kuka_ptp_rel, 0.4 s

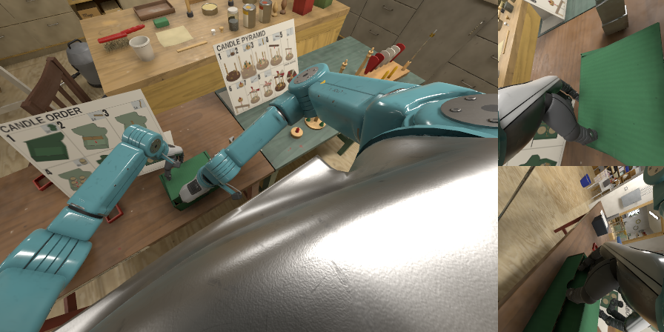R joints 64 27 -109 112 19 -42 22, 337 8 84, 35 -3 -94, 8 100 0, 29, tips 15 17 124, 15 77 125, 6 44 75. L joints 49 8 -66 73 36 -77 8, 466 35 78, -17 36 -92, -67 64 37, 45, tips 12 -6 124, 15 -88 125, 6 -44 68. Torso joints 462. Base. Camera 79 -36 649, 38 -26 -89, -56 -83 0

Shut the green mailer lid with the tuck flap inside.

R: PTP_REL {A1 -0.86, A2 0.30, A3 0.15, A4 1.24, A5 -1.18, A6 -1.18, A7 0.43}
R: GRIP(28.9)
L: PTP_REL {A1 -2.05, A2 1.89, A3 0.37, A4 3.54, A5 -2.95, A6 2.32, A7 3.51}
L: GRIP(44.9)
L: SET_thumb({thumb_x -0.2, thumb_y 1.0, thumb_z 0.3})
L: SET_index({index_x -0.5, index_y -1.6, index_z -0.1})
L: SET_middle({middle_x 0.0, middle_y 0.1, middle_z 2.6})
